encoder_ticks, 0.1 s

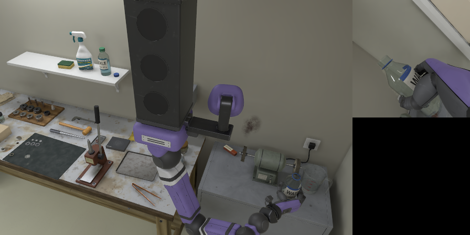R joints 18 19 111 -76 -12 129, 500 160 406, -2 100 -1, 100 2 0, 56, tips 18 10 123, 21 82 123, 4 80 123, -13 81 119, -28 93 102. Torso joints 604. Base. Camera 285 -691 1347, -26 74 -61, 94 34 0
2252,2264,3314,1181,1914,3513,56,18,10,123,21,82,123,4,80,123,-13,81,119,-28,93,102,604,0,0,2048

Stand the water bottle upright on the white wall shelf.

2252,2264,3315,1181,1914,3514,41,18,39,116,21,68,122,4,71,122,-12,79,119,-28,95,102,604,-33,0,2048
